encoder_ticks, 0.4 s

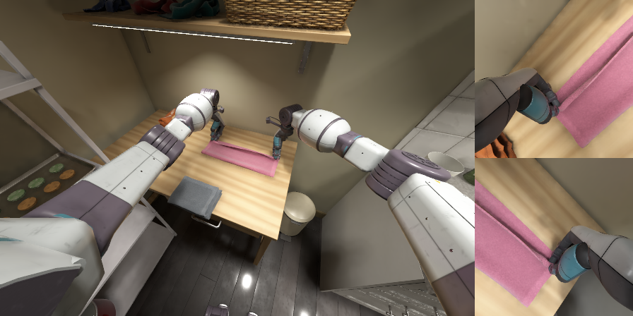R joints 83 20 -80 60 71 -82 39, 781 -70 856, -60 0 -80, 80 1 -60, 0, tips 23 52 150, 29 71 154, 6 66 152. L joints 77 17 -37 33 41 -86 -20, 856 318 858, -53 24 -81, -74 33 58, 0, tips 22 -52 151, 31 -68 154, 6 -67 153. Torso joints 532. Base. Head 12 48. Camera 150 17 1507, 66 14 -74, 21 -98 0
2990,2278,1141,2733,2853,1121,2495,0,23,52,150,29,71,154,6,66,152,2923,2241,1622,2422,2509,1066,1817,0,22,-52,151,31,-68,154,6,-67,153,532,0,0,2048,2184,2594

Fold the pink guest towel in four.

2990,2276,1142,2729,2853,1122,2493,0,24,71,142,29,54,147,6,63,151,2927,2238,1621,2412,2509,1070,1813,0,24,-73,142,29,-52,147,6,-62,150,532,0,0,2048,2184,2594
